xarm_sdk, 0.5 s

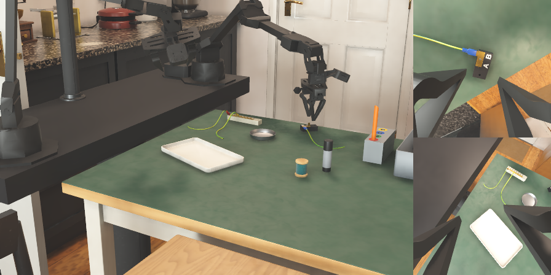R 312 -116 242, -23 49 -84, 73 66 19, 66. L 583 241 49, 4 1 -100, -61 79 -2, 49. Camera 1154 -1322 540, -50 81 -33, 85 52 -1
right.set_servo_cartesian([311.8, -115.5, 241.5, 167.3, -30.8, 138.8])
right.set_gripper_position(850)
left.set_servo_cartesian([583.1, 240.6, 48.9, -178.8, 2.3, -142.3])
left.set_gripper_position(631)

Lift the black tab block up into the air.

right.set_servo_cartesian([311.9, -115.4, 241.6, 167.3, -30.8, 138.8])
left.set_servo_cartesian([589.6, 241.9, 14.6, -179.3, 2.1, -142.3])
left.set_gripper_position(182)
